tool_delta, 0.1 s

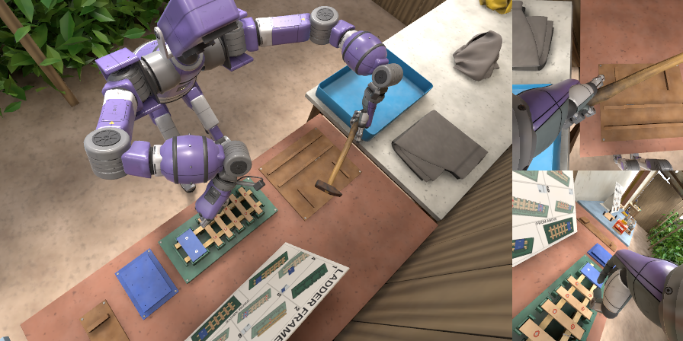R -57 837 243, 0 100 0, -65 0 -76, 4, tips 17 33 107, 18 61 108, 6 43 74, -10 40 66. L 377 863 593, -72 70 1, -63 -65 42, 0, tips 64 -97 79, 22 -38 63, 5 -41 52, -12 -41 47. Base. Camera 1770, 7 90 42, 100 -8 0

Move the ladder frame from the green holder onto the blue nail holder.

R499501500500500500500t500500499i500500500m500500500r500500500 L501502500500502502500t500502501i500499496m500497500r500499499 B500499500
